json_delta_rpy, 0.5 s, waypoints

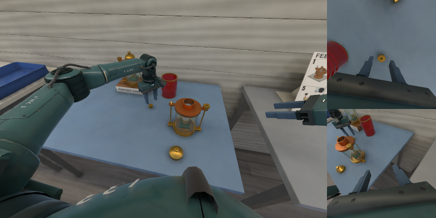R 485 -298 194, 49 58 -65, 76 -65 0, 63. L 592 198 64, -1 0 -100, -79 62 1, 45. Base. Head 13 44. Camera 109 19 486, 70 16 -70, 22 -98 0

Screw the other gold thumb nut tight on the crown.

{"right": {"position": {"x": 0.0, "y": -0.3, "z": -0.1}}, "left": {"position": {"x": 2.8, "y": 5.9, "z": -7.2}, "rotation": {"roll": 0.0, "pitch": 0.1, "yaw": 1.1}}, "base": {"forward": 0.1, "left": 0.0, "turn_left": 0.0}}
